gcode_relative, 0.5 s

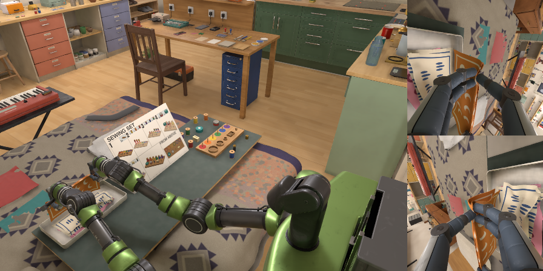R 974 -100 153, 71 -1 -70, -70 3 -71, 0, tips 0 -6 144, 12 5 146, -12 5 146. L 976 92 153, 71 0 -70, 70 1 71, 0, tips 0 10 146, 12 -6 146, -12 -5 147. Base. Camera -6 453 1042, 47 -68 -56, -83 -56 -1

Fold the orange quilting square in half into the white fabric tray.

T1 G91 G1 X16.4 Y2.7 Z-8.1 A-0.1 B-3.4 C-0.1 S0.0
T2 G91 G1 X17.4 Y-2.3 Z-8.4 A0.0 B-3.1 C0.5 S0.0
